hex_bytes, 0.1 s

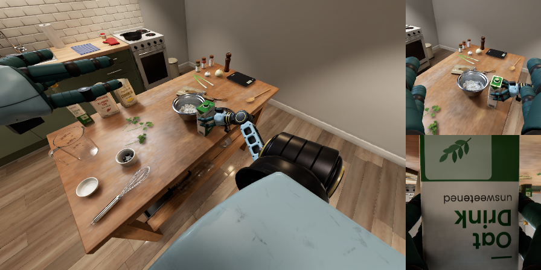R 18 513 554, -74 42 52, -57 0 -82, 83, tips 19 -53 131, 19 47 131, -19 46 132, -19 -57 134. L -222 112 244, 28 14 95, 96 -1 -28, 112, tips 19 66 131, 19 -66 131, -19 -66 131, -19 66 131. Camera 633, 0 77 64, 100 0 0

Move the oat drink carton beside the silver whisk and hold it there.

80080080080080080063380080080080080080080080D805800800800800800800800800800000800800800800800800800800800800800800
